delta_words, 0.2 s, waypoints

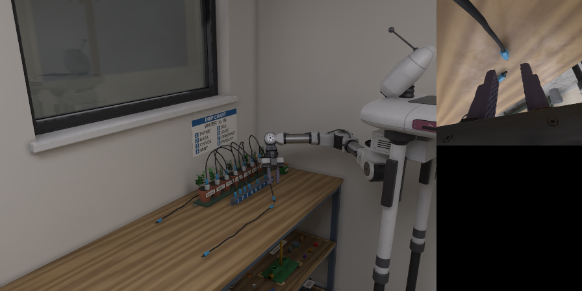R 265 714 1733, 2 87 -50, 100 0 5, 29. Base. Camera 1660, -1 28 96, 100 3 0

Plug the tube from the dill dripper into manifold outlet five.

R left 5 down 19 near 12 tipnear 8 cw 5 B500500500
